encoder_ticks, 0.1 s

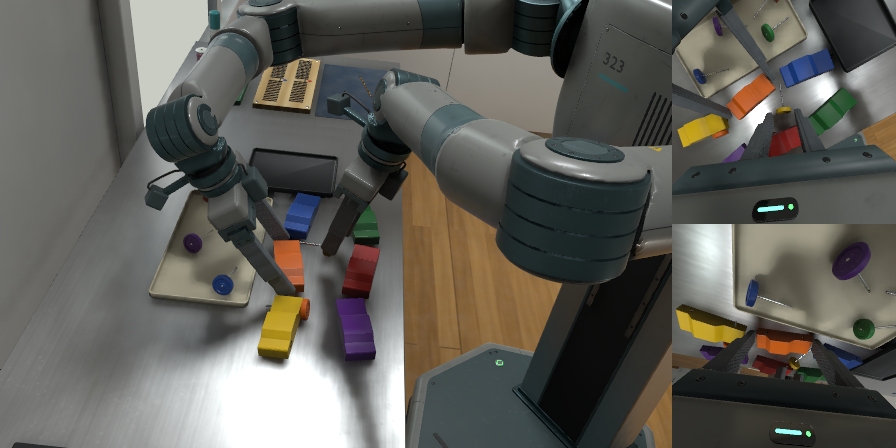R joints 76 41 -79 92 108 -99 77, 535 -213 839, -46 21 -87, -42 -91 0, 106. L joints 98 -4 -102 109 -101 67 -121, 446 -200 863, 15 -24 -96, -84 -54 0, 39. Torso joints 630. Camera 893 416 1491, -46 -64 -62, -85 53 8
2907,2518,1146,3090,3278,919,2920,106,3159,2003,887,3287,895,2807,671,39,630

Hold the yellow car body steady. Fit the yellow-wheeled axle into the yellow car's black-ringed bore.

2925,2521,1154,3099,3294,903,2934,106,3159,2003,887,3287,895,2807,671,39,630
